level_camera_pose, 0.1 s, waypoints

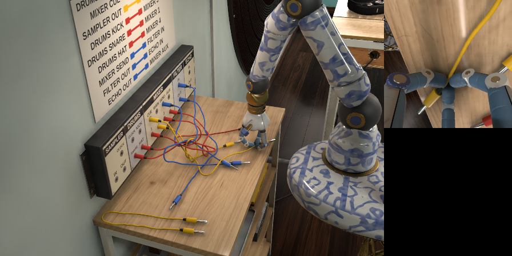R 177 894 1197, 0 100 0, -48 0 88, 5, tips 0 -11 134, 9 5 135, -9 6 134. Base. Camera 896, -3 56 83, 100 5 0
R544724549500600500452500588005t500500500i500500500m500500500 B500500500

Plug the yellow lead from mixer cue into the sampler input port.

R544718549500600500452500588000t500500498i499499498m506496498
